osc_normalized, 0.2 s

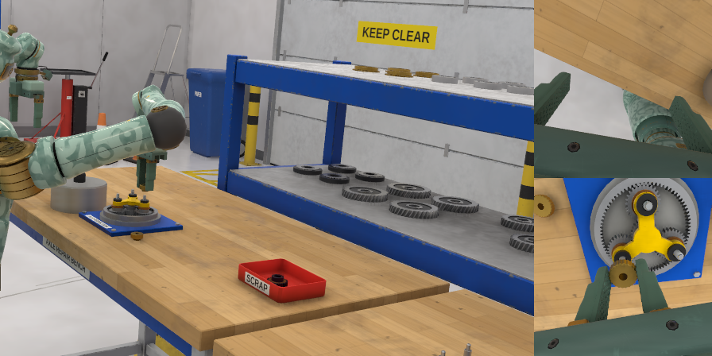R 521 -185 109, 0 0 -100, 14 99 0, 28. L 510 338 198, 0 1 -100, 0 -100 -1, 110. Base. Camera -782 -1636 537, 76 62 -19, 64 -76 9

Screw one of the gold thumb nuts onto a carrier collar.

[-0.006, -0.005, -0.024, 0.000, 0.000, 0.000, 1.00, 0.000, 0.000, 0.000, 0.000, 0.000, 0.000, -1.00, 0.000, 0.000, 0.000]
